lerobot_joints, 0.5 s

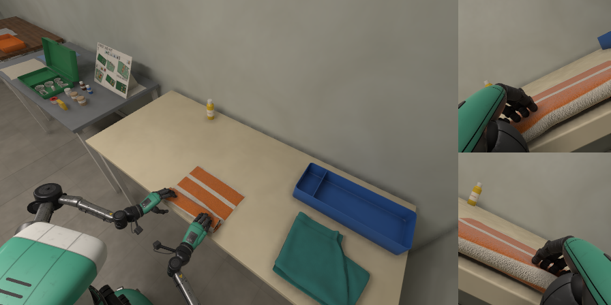R joints 75 57 -73 134 -7 -62 92, 581 -78 812, 61 27 -74, 77 0 64, 70, tips 15 5 124, 21 90 125, 4 91 125, -13 89 121, -27 87 110. L joints 89 63 -87 136 -7 -61 100, 575 99 813, 61 -26 -75, -78 -1 -63, 69, tips 15 -6 124, 21 -90 125, 4 -90 125, -13 -89 122, -27 -86 110. Torso joints 89. Base. Camera 304 -437 1761, 55 39 -74, 59 -80 1
{"right_j1.pos": 75.0, "right_j2.pos": 57.3, "right_j3.pos": -72.9, "right_j4.pos": 133.9, "right_j5.pos": -7.4, "right_j6.pos": -61.8, "right_j7.pos": 92.3, "right_grip.pos": 73, "right_thumb_x.pos": 15.2, "right_thumb_y.pos": 5.0, "right_thumb_z.pos": 124.3, "right_index_x.pos": 21.0, "right_index_y.pos": 89.7, "right_index_z.pos": 125.3, "right_middle_x.pos": 3.9, "right_middle_y.pos": 91.0, "right_middle_z.pos": 124.9, "right_ring_x.pos": -12.5, "right_ring_y.pos": 89.0, "right_ring_z.pos": 121.5, "right_little_x.pos": -27.0, "right_little_y.pos": 87.0, "right_little_z.pos": 109.8, "left_j1.pos": 88.7, "left_j2.pos": 63.2, "left_j3.pos": -86.8, "left_j4.pos": 136.2, "left_j5.pos": -6.7, "left_j6.pos": -61.1, "left_j7.pos": 100.2, "left_grip.pos": 72, "left_thumb_x.pos": 15.0, "left_thumb_y.pos": -6.1, "left_thumb_z.pos": 124.5, "left_index_x.pos": 21.1, "left_index_y.pos": -89.7, "left_index_z.pos": 125.4, "left_middle_x.pos": 3.7, "left_middle_y.pos": -90.0, "left_middle_z.pos": 125.1, "left_ring_x.pos": -12.7, "left_ring_y.pos": -88.9, "left_ring_z.pos": 121.7, "left_little_x.pos": -26.5, "left_little_y.pos": -86.2, "left_little_z.pos": 110.0, "t1.pos": 88.6, "forward.pos": 0.0, "left.pos": 0.0, "turn_left.pos": 0.0}

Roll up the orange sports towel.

{"right_j1.pos": 64.0, "right_j2.pos": 57.6, "right_j3.pos": -77.0, "right_j4.pos": 132.7, "right_j5.pos": -43.2, "right_j6.pos": -61.2, "right_j7.pos": 105.5, "right_grip.pos": 64, "right_thumb_x.pos": 15.2, "right_thumb_y.pos": 10.7, "right_thumb_z.pos": 124.3, "right_index_x.pos": 21.0, "right_index_y.pos": 86.3, "right_index_z.pos": 125.3, "right_middle_x.pos": 3.9, "right_middle_y.pos": 87.2, "right_middle_z.pos": 124.9, "right_ring_x.pos": -12.6, "right_ring_y.pos": 83.8, "right_ring_z.pos": 121.5, "right_little_x.pos": -27.5, "right_little_y.pos": 86.2, "right_little_z.pos": 109.1, "left_j1.pos": 79.4, "left_j2.pos": 62.4, "left_j3.pos": -93.0, "left_j4.pos": 134.9, "left_j5.pos": -41.7, "left_j6.pos": -65.4, "left_j7.pos": 112.3, "left_grip.pos": 61, "left_thumb_x.pos": 15.0, "left_thumb_y.pos": -10.5, "left_thumb_z.pos": 124.3, "left_index_x.pos": 21.1, "left_index_y.pos": -84.8, "left_index_z.pos": 125.4, "left_middle_x.pos": 3.8, "left_middle_y.pos": -85.9, "left_middle_z.pos": 125.1, "left_ring_x.pos": -12.7, "left_ring_y.pos": -83.8, "left_ring_z.pos": 121.7, "left_little_x.pos": -27.6, "left_little_y.pos": -86.3, "left_little_z.pos": 109.3, "t1.pos": 89.7, "forward.pos": 0.0, "left.pos": 0.0, "turn_left.pos": 0.0}
